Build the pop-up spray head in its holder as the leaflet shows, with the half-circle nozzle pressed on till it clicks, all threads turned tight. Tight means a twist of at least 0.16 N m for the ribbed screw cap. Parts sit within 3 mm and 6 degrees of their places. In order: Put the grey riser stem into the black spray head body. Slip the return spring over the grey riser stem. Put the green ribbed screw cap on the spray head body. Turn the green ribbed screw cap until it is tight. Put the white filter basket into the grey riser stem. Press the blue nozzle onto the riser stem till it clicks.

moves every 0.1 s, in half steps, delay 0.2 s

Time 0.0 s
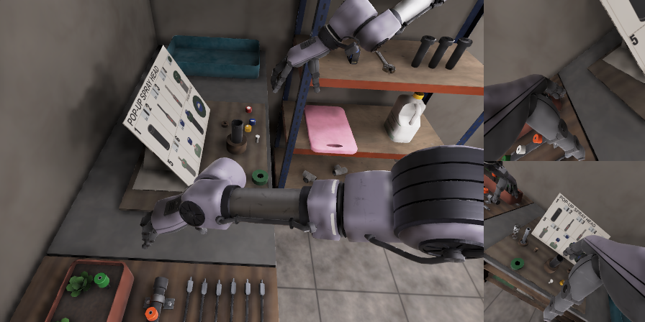C547 R543607422500600500400500504096t515488623i526605624m505606625r484606622l460602603e641529443 L469646331500600500600500496096t515512623i526395624m505394625r484394622l460398603e553556289

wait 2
Rr501490501l500498501
Rr504458494l505476507
Rr505437467l511447495
Rr503451447l512441467
Rr501480455l507464454
Rl501491467
Rr500501493l499502486
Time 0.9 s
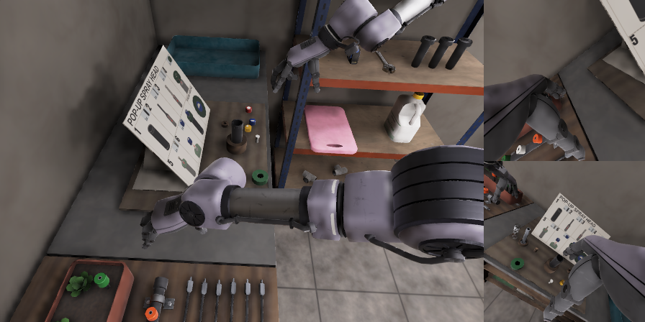C547 R543607422500600500400500504096t515488623i526605624m505606625r489540579l473539585e641529443 L469646331500600500600500496096t515512623i526395624m505394625r484394622l460398603e553556289

Rr500500498l500501494
hold
Lr501511501l500502501
Lr504542494l505524507
Lr505562467l511553495
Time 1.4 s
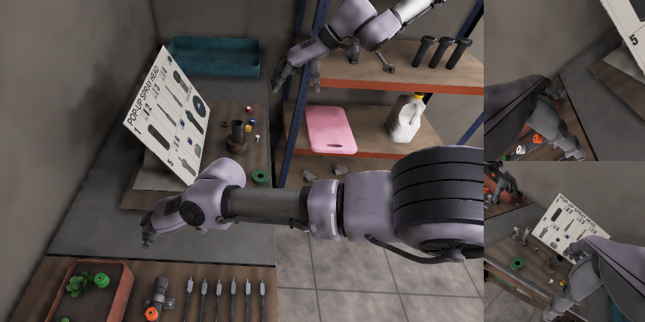C547 R543607422500600500400500504096t515488623i526605624m505606625r489540566l473537560e641529443 L469646331500600500600500496096t515512623i526395624m505394625r484394622l460398603e553556289

Lr503548448l512559467
Lr501520459l507536454
Lr500503478l501509467
Lr500500492l499498486
Ll500499494
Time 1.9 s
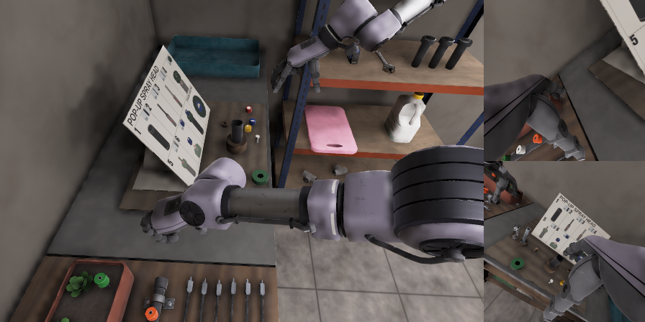C547 R543607422500600500400500504096t515488623i526605624m505606625r489540566l473537560e641529443 L469646331500600500600500496096t515512623i526395624m505394625r489460572l474464569e553556289

L500500497
L497502489500496503500
L492508472501492507500
L486512452503486511500
L483514432503480514500
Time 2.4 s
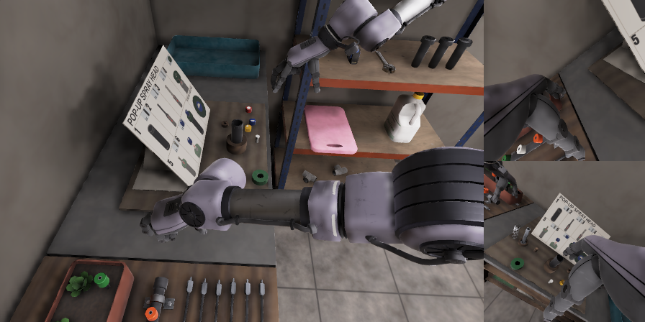C547 R543607422500600500400500504096t515488623i526605624m505606625r489540566l473537560e641529443 L469646329499600500600501498096t515512623i526395624m505394625r489460567l473463560e554557288

L481516418504478518500
L482516397507476524500
L484512381508474528500
L489508370508474531500
L494498360510476535500
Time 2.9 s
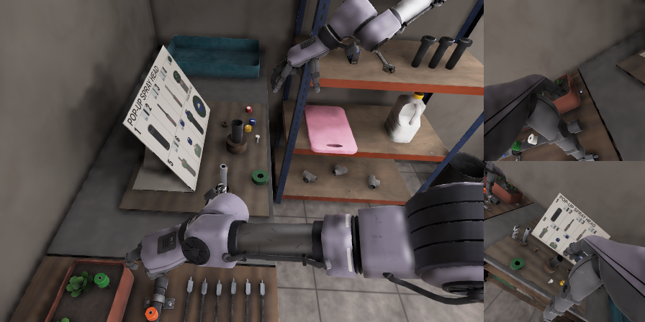C547 R543607421500600500400500504096t515488623i526605624m505606625r489540566l473537560e641529443 L463650308482598503597518517096t515512623i526395624m505394625r489460567l473463560e561565278

L506490359511482537500
L516480363513488538500
L523464370513498541500
L524442397513512541500
L519422448508532540500e567514445
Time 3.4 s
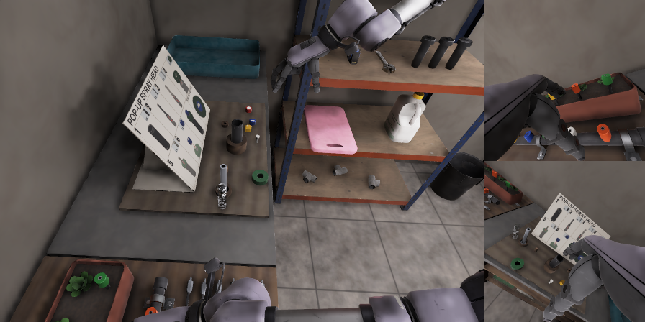C547 R543607422500600500400500504096t515488623i526605624m505606625r489540566l473537560e641529443 L462647271450586509582544536096t515512623i526395624m505394625r489460567l473463560e578574260

L508412506501550533500e545508469
L505420554493562521500e524504490
L510436569486562511500
L521456564480558500500
L529472550475552491500
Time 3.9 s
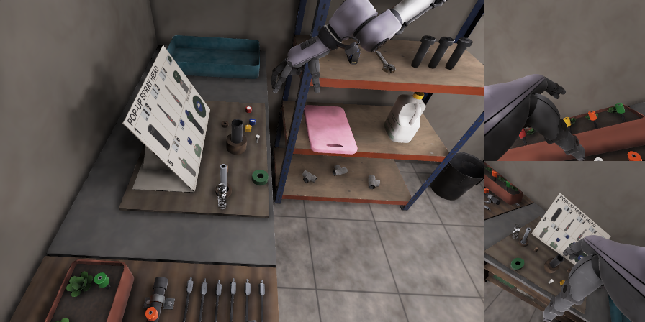C547 R543607422500600500400500504096t515488623i526605624m505606625r489540566l473537560e641529443 L465627269438570534576565505096t515512623i526395624m505394625r489460567l473463560e588576252

L535484533472546483500
L540494514472538477500
L541502496470528473500
L543504480468522470500
L540502469468512470500
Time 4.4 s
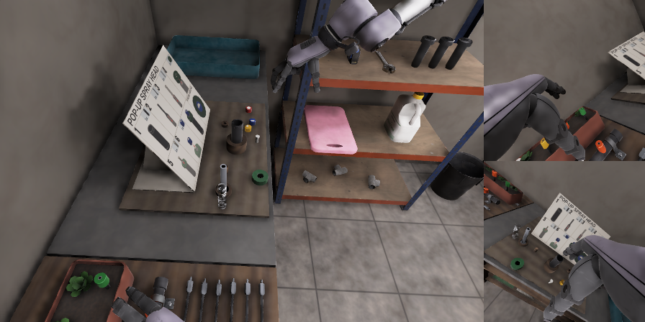C547 R543607422500600500400500504096t515488623i526605624m505606625r489540566l473537560e641529443 L475622278464585537576550459096t515512623i526395624m505394625r489460567l473463560e589577254

L537498461469506472500
L534496461472500474500
L528496461475496477500
L524494465477494480500
L520492469482494484500
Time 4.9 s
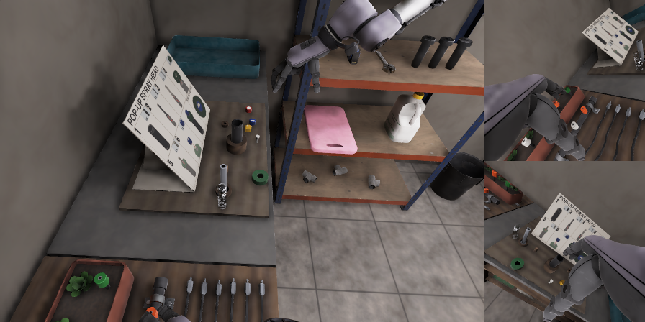C547 R543607421500600500400500504096t515488623i526605624m505606625r489540566l473537560e641529443 L486622268489599513581516444096t515512623i526395624m505394625r489460567l473463560e590577255

L514494477487496490500
L511496486493498493500
L504498493496498496500
hold
hold
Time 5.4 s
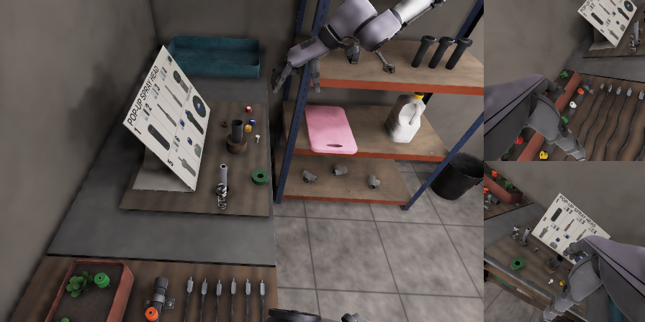C547 R543607422500600500400500504096t515488623i526605624m505606625r489540566l473537560e641529443 L491621261500600501584501446096t515512623i526395624m505394625r489460567l473463560e590577255

hold
Rt500502501i500498501m500498500 L508480506513498496500t500498501i500502501m500502500
Rt500505501i499495501m500494500 L516456510528494489500t500495501i499505501m500506500
Rt500508501i499492501m500491500 L523436511548490478500t500492501i499508501m500509500
Rt500510501i499491500m500490500 L528422514567486471500t500490501i499509500m500510500
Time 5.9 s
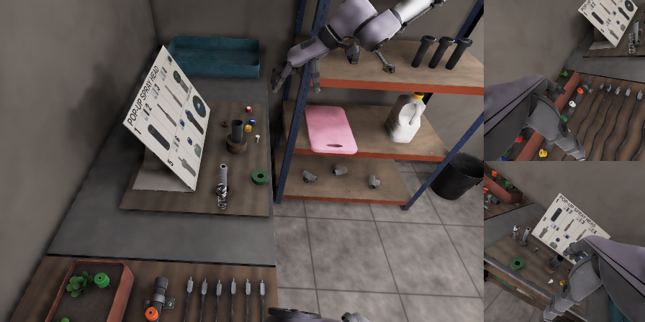C547 R543607422500600500400500504096t515489623i526604625m505605625r489540566l473537560e641529443 L492618262502600506585501448096t515511623i526396625m505395625r489460567l473463560e590577252

Rt500510500i499491500m500490500 L531416514578484465500t500490500i499509500m500510500
Rt500510500i499490500m500490500 L534420517582482464500t500490500i499510500m500510500
Rt500510500i499490500m500490500 L534420517579482464500t500490500i499510500m500510500
Rt500511500i499490500m500489500 L534424517572484468500t500498500i500504500
Rt500511500i499490500m500489500 L527438516555488476500t500484499i500505500m500507499r500500498l500500499
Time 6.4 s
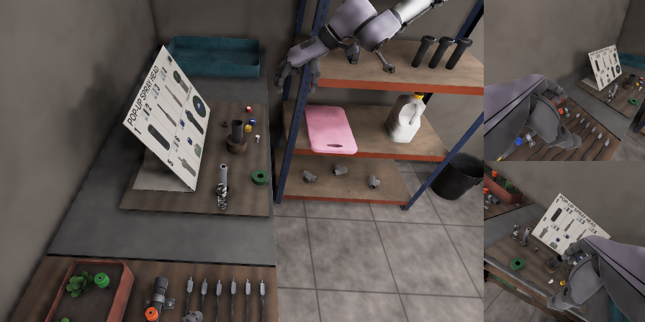C547 R543607421500600500400500504069t515505624i524588626m505589625r489540566l473537560e641529443 L501597269523573564593503462069t515495624i524412626m505411625r489460567l473463560e594569224

Rt500510500i499489500m500489500 L518456513535492485500t499500500i500501500m500501500r500500499l500499500
Rt500510500i499493500m500493500 L510476507520496492500t500499500i500504500m500503500
Rt500504500i500495500m500495500 L503490503t500495500m500503500
Rt500503500i500496500m500496500 Lt502471494i499513498m500513497r500500498l500500498
Rt500503499i500496499m500498499 Lt500501500i500501500m500500501r500500501l500501500
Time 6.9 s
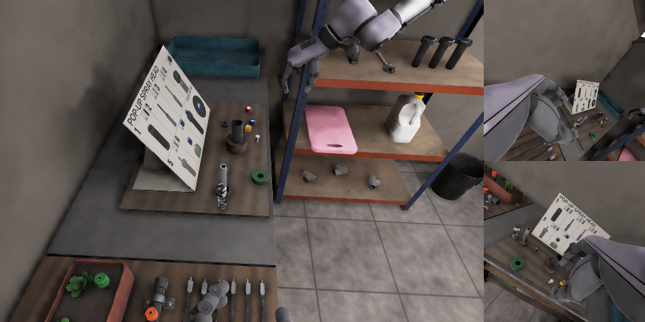C547 R544607422500600500400500504038t515521625i523573626m505573625r489540566l473537560e641529443 L506584272527542586595500470055t515489625i524418626m505419625r489460565l473462560e598565216

Rt500501500i500498500m500499500 Lt500509501m500496501r500500501 B501499501
Rt500503500i500498500m500498500 B507493505
Rt501515496i499492498m500492498r500500498l500501498 B517483512
Rt500501500i500501500m500499500r500500499l500501500 B527472519
Rm500502501r500500501 B533466523
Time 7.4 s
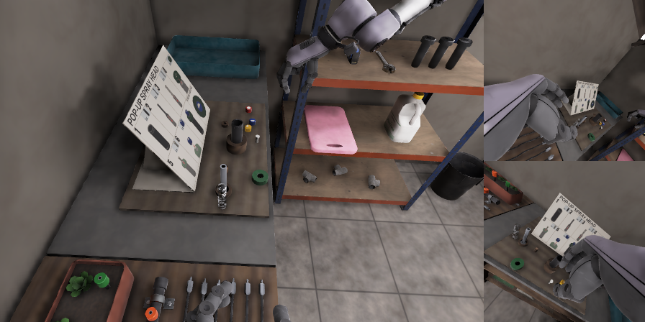C547 R541608422500600500400500503030t515524624i522568625m505569625r489540566l473537560e636530446 L505584273526542587596500471051t515486625i523420626m505420625r489460566l473463560e597565219

Rm500504501r500500501l500499501 B533466522
B528472519
B516483512
hold
hold
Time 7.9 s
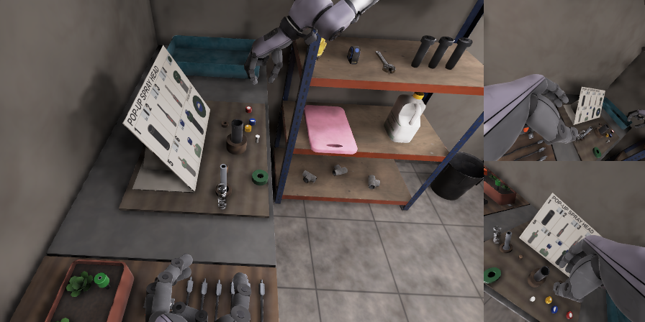C547 R517607434500600500400500495030t515524624i523570625m505569625r489540566l473537560e612529463 L493584282520542589598500478052t515486625i523420626m505419625r489460566l473463560e589565233

hold
hold
hold
R494508486500496500500
R487518470500488500500
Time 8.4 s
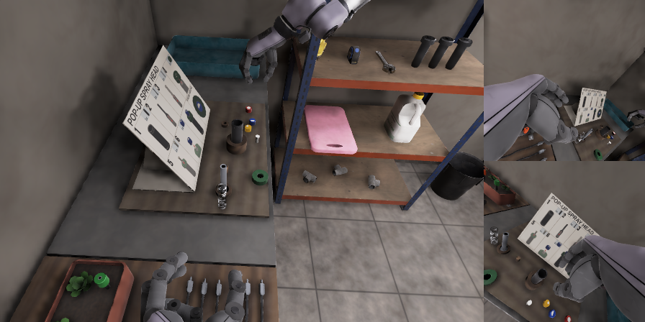C547 R517607433500600500400500495031t515524624i523570625m505570625r489540566l473537560e613529463 L493584281519542589598500479052t515486625i523420626m505419625r489460566l473463560e590565233

R479532445500478500500
R472540432500468500500
R468544419500458500500
R466546418500452500500
R466548415500448500500
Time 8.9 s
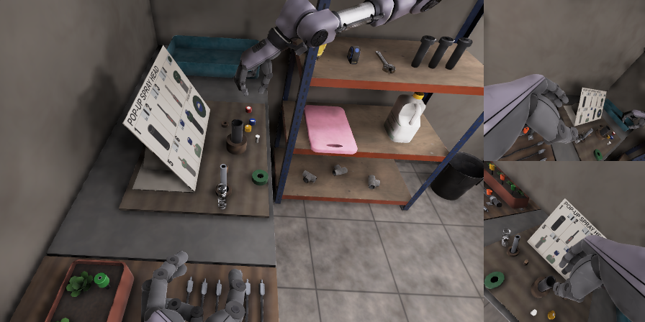C547 R512615421500600500403500476031t515524624i523570625m505570625r489540566l473537560e614558437 L493584281519542589598500479052t515486625i523420626m505419625r489460566l473463560e590565233

R465550414500444500500
R464550412500444500500
R464548415500448500500
R466546418500454500500
R469542423500460500500
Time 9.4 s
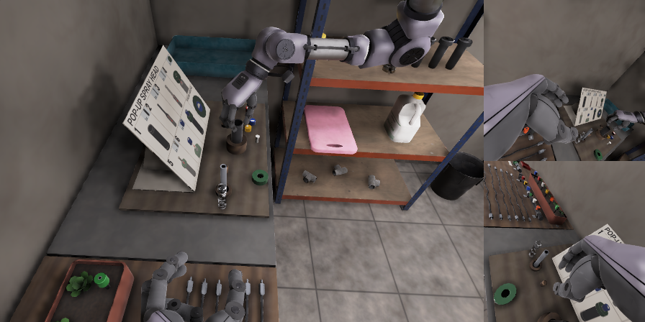C547 R502628398500600500425500434031t515524624i523570625m505570625r489540566l473537560e597575411 L493584282519542589598500479052t515486625i523420626m505419625r489460566l473463560e590565233

R476534439500470500500
R483524458500482500500
R492514480500492500500
R497506494
hold
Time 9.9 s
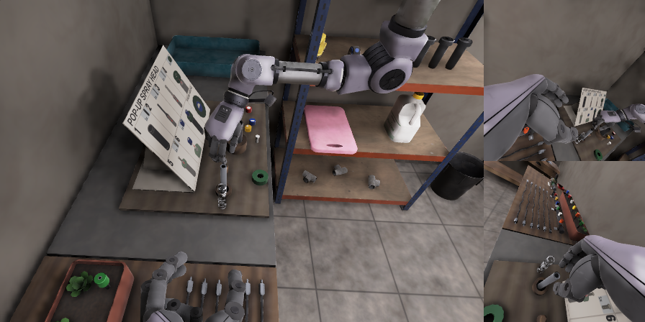C547 R496637382501600500446500416031t515524624i523570625m505570625r489540566l473537560e585578396 L493584282519542589598500479052t515486625i523420626m505419625r489460566l473463560e590565233

hold
hold
R496512499
R493524496
R493530496
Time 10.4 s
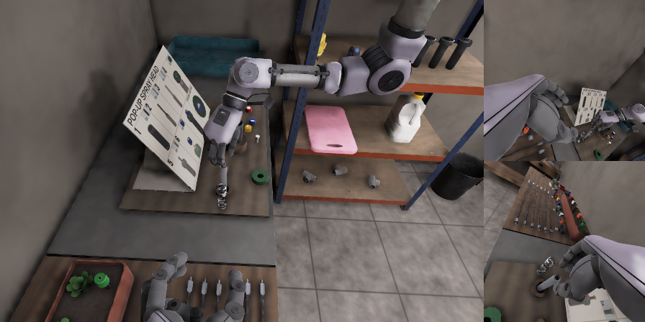C547 R495639382501600500447500415031t515524624i523570625m505570625r489540566l473537560e584578396 L493584282519542589598500479052t515486625i523420626m505419625r489460566l473463560e590565233

R496532496
R497532497
R499526499
R500514500
hold
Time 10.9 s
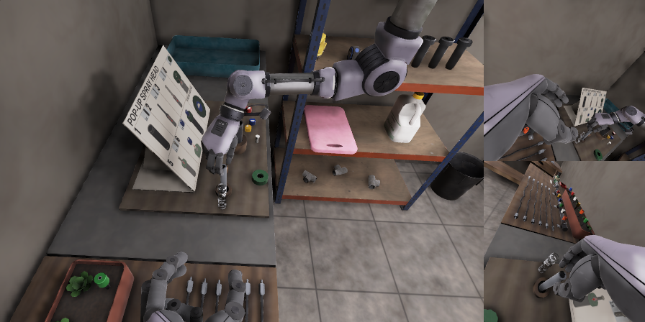C547 R494647381501600500447500415031t515524624i523570625m505570625r489540566l473537560e581578395 L493584282519542589598500479052t515486625i523420626m505419625r489460566l473463560e590565233

R500500500
hold
Rt500502500i500498500m500499500
Rt500505500i499495500m500496500
Ri499495500m500496500
Rt500505500i499494500m500495500
Rt500504500i499494500m500495500
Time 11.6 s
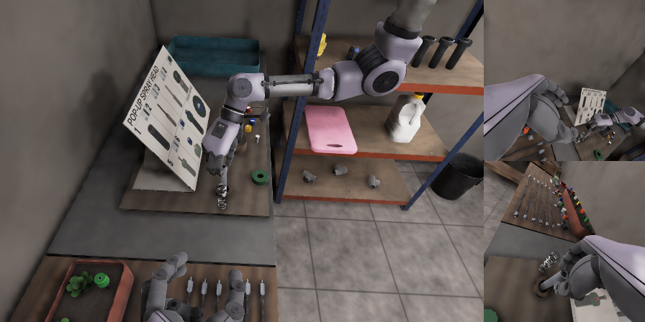C547 R494647381500600500447500415023t515528624i522566626m505566625r489540566l473537560e581578395 L493584282519542589598500479052t515486625i523420626m505419625r489460566l473463560e590565233

Rt500504500i499494500m500495500
Rt500504500i499494500m500495500
Rt500499500i500499499m500495500
Rm500495500
Rt500505499i500496499m500500499
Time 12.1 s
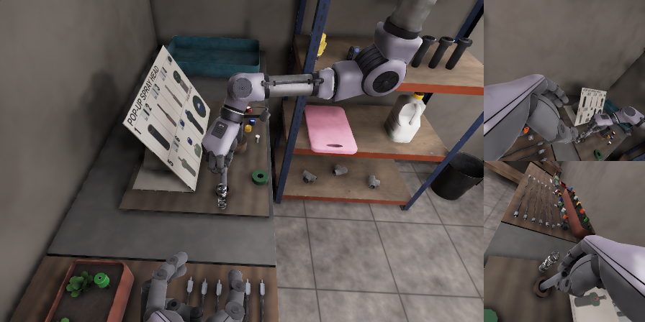C547 R494647381500600500447500415013t515531625i522559626m505559625r489540566l473537560e581578395 L493584282519542589598500479052t515486625i523420626m505419625r489460566l473463560e590565233

Rt500511497i499494499m500500499r500500498l500501498
Rt500510498r500500497l500500497
R500498500t501509498i500494499m500497499r500500497
R500482500m500496498r500500497l500500498
R500462503500498500500i499493498r500500497l500500498
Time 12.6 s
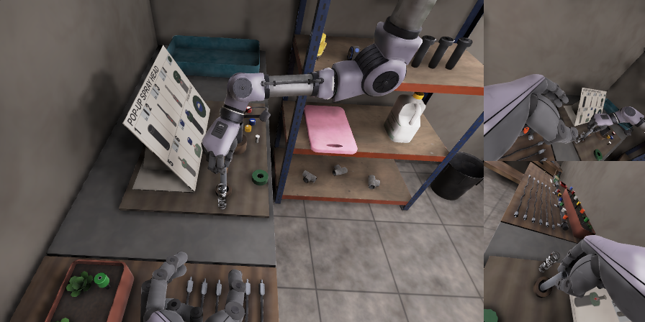C547 R494647381500600500447500415011t514533624i521558626m505560625r489540563l473537557e581578395 L493584282519542589598500479052t515486625i523420626m505419625r489460566l473463560e590565233

R503444523500490500500r500500497l500500498
R508434545500480500500t502509498r500500497l500500498
R512432569500472500500t502510497r500501497l500501498
R515438584500466500500t502512497m500496499l500501498
R517442593500462500500t501512496i499493497r500501498l500501498
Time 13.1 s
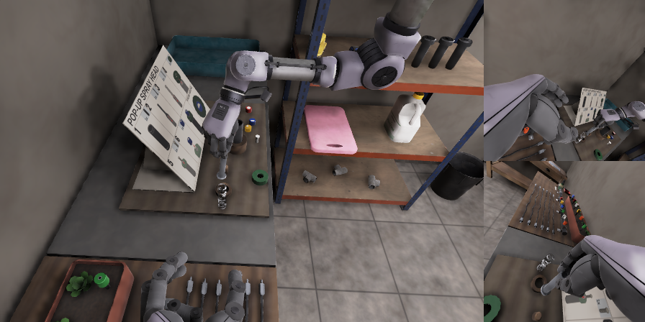C547 R496633389500600500458500409011t515532625i521558626m505559625r489540558l473538554e583577406 L493584281519542589598500479052t515486625i523420626m505419625r489460566l473463560e589565233

R517448596499462499500i499492497r500501498
R517452596499464499500r500501499l500501499
R515454589499470499500
R512462572500478500500
R510474552500486500500
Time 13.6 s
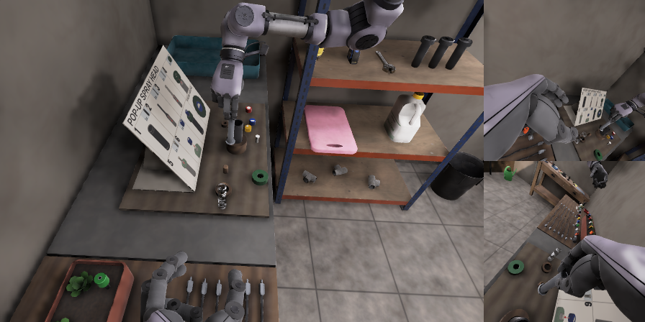C547 R500619413500600500489500401011t515533624i521558626m505559625r488542556l472539552e580564436 L493584282519542589598500479052t515486625i523420626m505419625r489460566l473463560e590565233

R506486528500492497500
R501496513
R499500501500500500500
hold
hold
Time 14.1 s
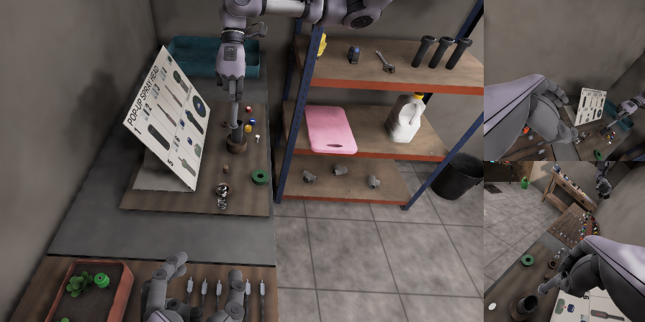C547 R502615421500600500496500400011t515533624i521558626m505559625r488542556l472539552e579559443 L493584281519542589598500479052t515486625i523420626m505419625r489460566l473463560e590565233

hold
R504500513
R510500527
R511502537
R511504537
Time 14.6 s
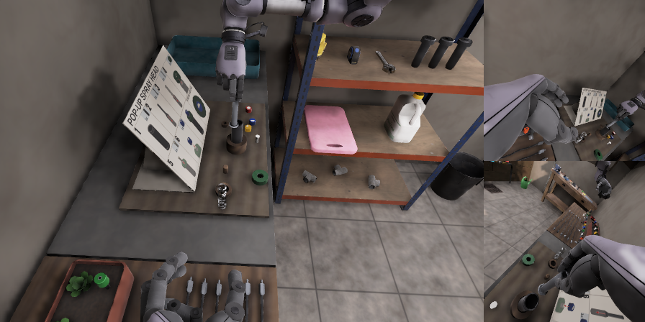C547 R503615423500600500496500400011t515533624i521558626m505559625r488542556l472539552e580557446 L493584282519542589598500479052t515486625i523420626m505419625r489460566l473463560e590565233

R508510525
R506516514
R503516506
R500514503
R500512500t502511497i499491497r500501499l500501499
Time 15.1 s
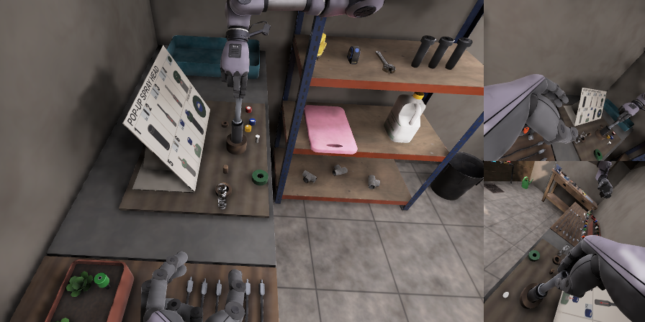C547 R505618429500600500496500400011t515533624i521558626m505559625r488542556l472539552e581555449 L493584281519542589598500479052t515486625i523420626m505419625r489460566l473463560e590565233

R500512497
R500506500
hold
hold
hold
